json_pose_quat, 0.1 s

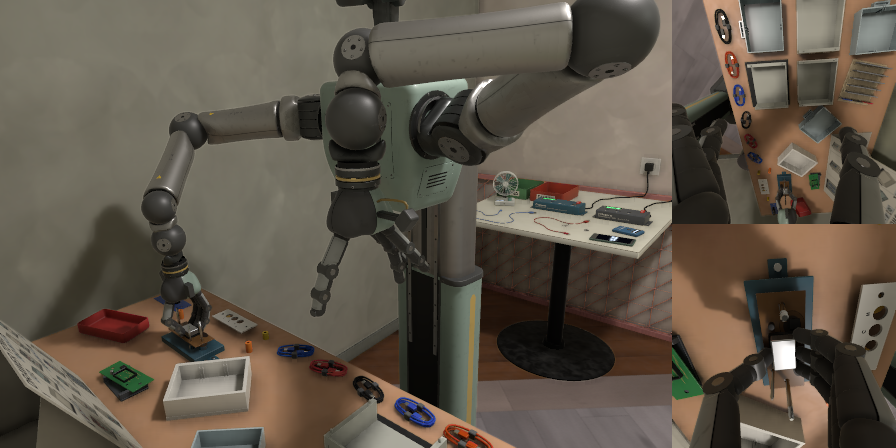R 473 -284 57, -6 -2 -100, -99 -15 6, 22, tips 0 -20 144, 23 19 146, 0 20 146, -23 19 146. L 414 323 349, 1 1 -100, 100 0 1, 126, tips 0 76 145, 23 -103 129, 0 -74 147, -23 -103 129. Base. Camera 812 806 645, -57 -77 -30, -79 61 -5
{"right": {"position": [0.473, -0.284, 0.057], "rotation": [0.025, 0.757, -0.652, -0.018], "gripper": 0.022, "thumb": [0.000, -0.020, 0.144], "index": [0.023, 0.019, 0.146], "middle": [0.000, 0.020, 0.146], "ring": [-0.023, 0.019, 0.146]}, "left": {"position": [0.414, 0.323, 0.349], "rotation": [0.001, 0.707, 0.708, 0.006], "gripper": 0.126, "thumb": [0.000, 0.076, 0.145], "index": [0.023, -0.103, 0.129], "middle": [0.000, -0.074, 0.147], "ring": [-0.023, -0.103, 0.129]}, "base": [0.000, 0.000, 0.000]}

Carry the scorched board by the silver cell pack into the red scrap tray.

{"right": {"position": [0.473, -0.284, 0.060], "gripper": 0.008, "thumb": [0.000, -0.001, 0.136], "index": [0.023, 0.009, 0.142], "middle": [0.000, 0.009, 0.143], "ring": [-0.023, 0.009, 0.142]}, "left": {"index": [0.023, -0.102, 0.130], "ring": [-0.023, -0.102, 0.130]}}
